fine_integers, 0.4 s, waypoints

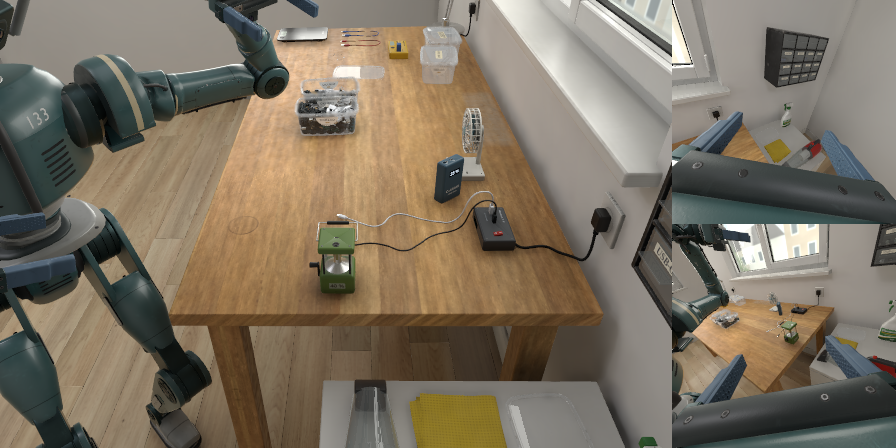R 401 -37 352, 6 96 -27, 100 -5 2, 110. L 350 403 517, 96 8 -28, 6 -100 -7, 110. Camera 1038 -123 761, -60 53 -60, 69 73 -3
40121,-3726,35235,-14493,-13918,-11168,11000,35015,40254,51698,-24467,-125,-18262,11000

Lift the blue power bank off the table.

40121,-3726,34435,-14493,-13918,-11168,11000,35015,40254,50898,-24467,-125,-18262,11000
